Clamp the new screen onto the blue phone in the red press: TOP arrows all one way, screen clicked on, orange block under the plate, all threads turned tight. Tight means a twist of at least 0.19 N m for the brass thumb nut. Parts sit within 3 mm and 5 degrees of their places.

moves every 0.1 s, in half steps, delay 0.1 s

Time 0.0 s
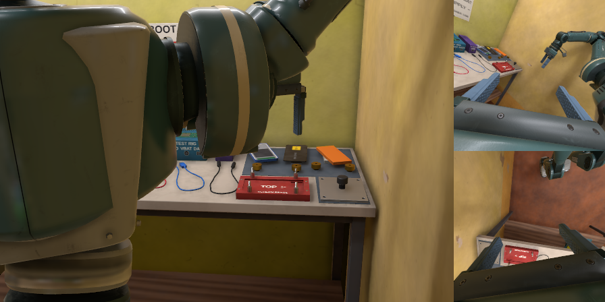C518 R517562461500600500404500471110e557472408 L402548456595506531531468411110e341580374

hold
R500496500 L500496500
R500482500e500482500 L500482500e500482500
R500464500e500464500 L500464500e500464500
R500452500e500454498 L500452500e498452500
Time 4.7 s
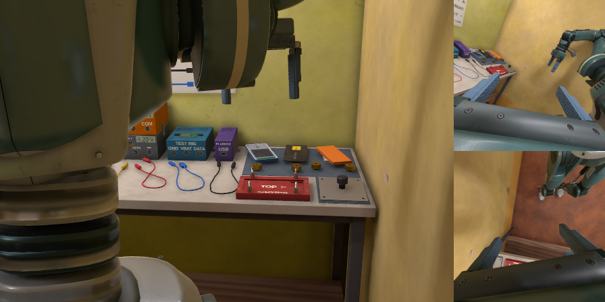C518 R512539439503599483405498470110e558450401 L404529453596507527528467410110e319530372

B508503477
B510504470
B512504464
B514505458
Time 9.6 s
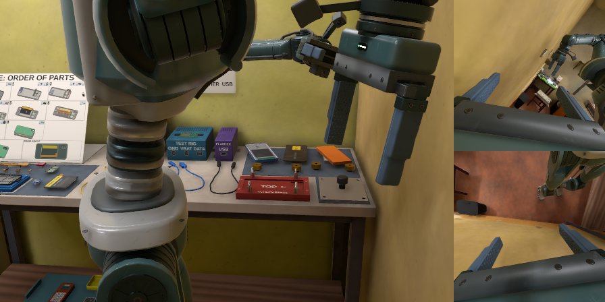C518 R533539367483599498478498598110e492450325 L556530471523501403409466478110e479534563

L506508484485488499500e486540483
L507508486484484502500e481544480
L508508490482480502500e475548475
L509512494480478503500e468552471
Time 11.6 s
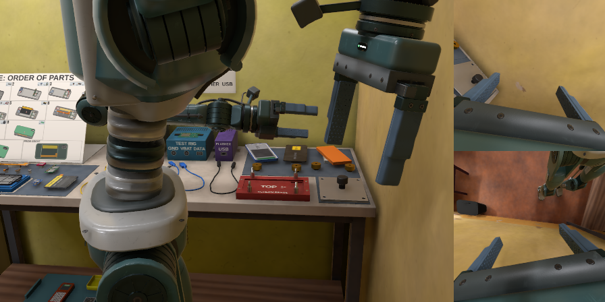C518 R533539367483599498478498598110e492450325 L543573516599514504512434426110e415557521

L422552570510466526500e444464456
L426542561510470524500e453464466
L431536554508474523500e460466471
L438528544507480519500e469472475
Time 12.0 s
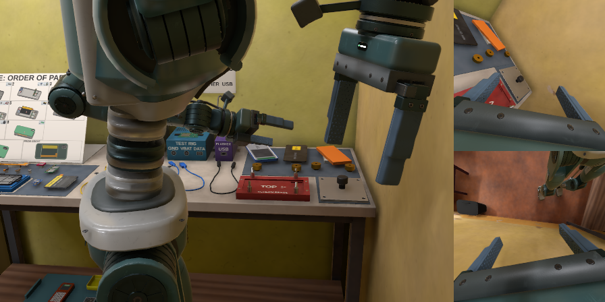C518 R533539367483599498478498598110e492450325 L529582528592530524538443427110e407551515

L447522535506484517500e474474477
L459516526505488513500e482480484
L472510519504492509500
L484506510
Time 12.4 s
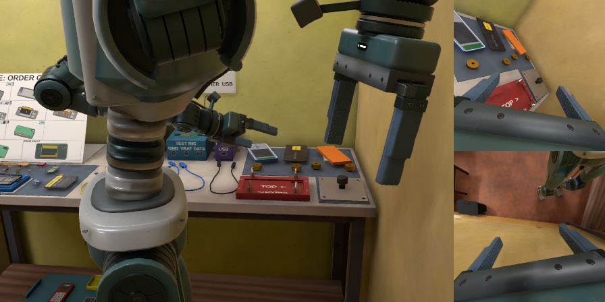C518 R533539367483599498478498598110e492450325 L519586535585539535551451429110e401545510

L495502503502498501500
L500500500
hold
hold
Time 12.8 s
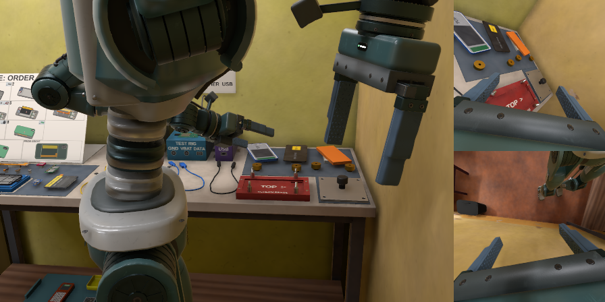C518 R533539367483599498478498598110e492450325 L518586536584539537553453430110e400544509

L502494510499496502500
L504488524499490506500
L505492548501480512500
L507500570502470518476
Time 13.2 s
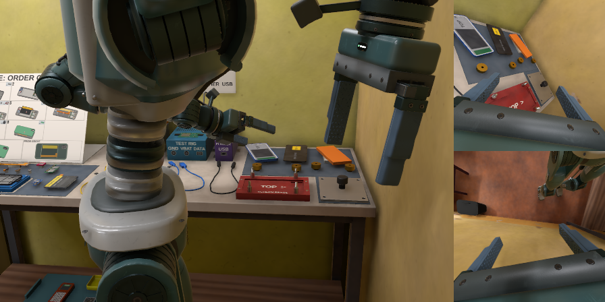C518 R533539367483599498478498598110e492450325 L518585539581542541558454432110e401544513

L508510586501464522500
L508516593500460525500
L506522595496458528500
L505524591494458528500
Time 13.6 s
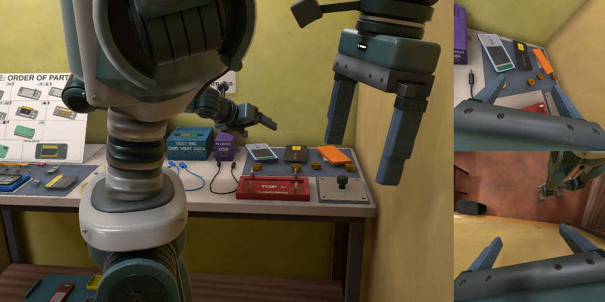C518 R533539367483599498478498598110e492450325 L520587557560554560580465451086e411550524

L503528590494458526500
L503532590492458525500
L505536587489458523500e594538523
L506538585489458523500e597534520
